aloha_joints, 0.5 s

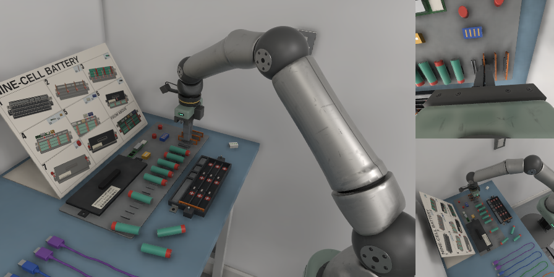R joints 26 45 -10 76 8 60 -37, 567 -332 830, 0 0 -100, 0 -100 0, 2. Torso joints 411. Camera 229 459 1379, 27 -80 -54, -93 -37 8
[0.461, 0.785, -0.167, 1.327, 0.136, 1.039, -0.648, 0.01, 0.411]

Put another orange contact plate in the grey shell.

[0.451, 0.740, -0.170, 1.351, 0.130, 1.059, -0.641, 0.00, 0.411]
